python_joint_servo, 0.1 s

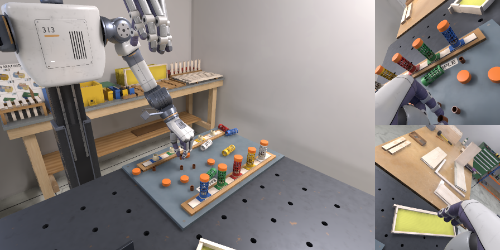R joints 112 10 -88 73 -104 85 -116, 634 29 1337, 0 0 -100, 100 0 0, 96, tips 15 -12 123, 21 106 124, 4 106 125, -13 107 122, -28 104 102. L joints 5 25 -21 116 1 -82 42, 491 227 920, 0 1 -100, -97 -24 0, 0, tips 15 -35 124, 16 -56 125, 6 -44 68, -10 -40 60, -21 -40 55. Torso joints 833. Base. Camera 1039 -214 1378, -69 59 -43, 65 76 1
right.servo_j([1.958, 0.167, -1.537, 1.271, -1.811, 1.487, -2.032])
right.gripper.move(0.096)
right.move_thumb(0.015, -0.012, 0.123)
right.move_index(0.021, 0.106, 0.124)
right.move_middle(0.004, 0.106, 0.125)
right.move_ring(-0.013, 0.107, 0.122)
right.move_little(-0.028, 0.104, 0.102)
left.servo_j([0.086, 0.439, -0.364, 2.026, 0.025, -1.429, 0.727])
left.gripper.move(0.000)
left.move_thumb(0.015, -0.035, 0.124)
left.move_index(0.016, -0.056, 0.125)
left.move_middle(0.006, -0.044, 0.068)
left.move_ring(-0.010, -0.040, 0.060)
left.move_little(-0.021, -0.040, 0.055)
torso.move(0.833)
base.move(0.000, 0.000, 0.000)

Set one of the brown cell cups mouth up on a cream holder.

right.servo_j([1.958, 0.169, -1.537, 1.272, -1.811, 1.487, -2.033])
left.servo_j([-0.043, 0.586, -0.218, 2.101, 0.183, -1.352, 0.675])
left.move_thumb(0.016, -0.047, 0.120)
left.move_index(0.018, -0.044, 0.121)
left.move_middle(0.006, -0.044, 0.066)
left.move_ring(-0.010, -0.041, 0.058)
left.move_little(-0.021, -0.040, 0.054)
